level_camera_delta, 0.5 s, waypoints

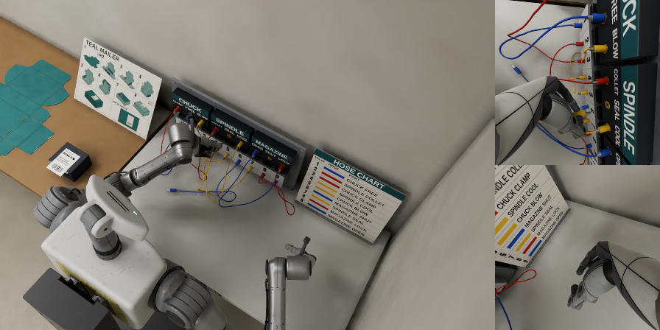R 299 1576 658, -35 63 70, 81 58 -12, 11, tips 16 31 122, 18 71 124, 6 47 80, -11 44 72. L 9 1502 1040, 92 38 13, 40 -88 -25, 0, tips 18 -39 122, 19 -63 123, 7 -49 68, -11 -47 60. Base. Camera 1715, 7 84 54, 100 -8 0

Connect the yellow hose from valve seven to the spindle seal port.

R500500500500500500501t500500500i500500500m500500500r500500500 L512511522500499500500t501487496i502512493m500500500r500500500 B500499500
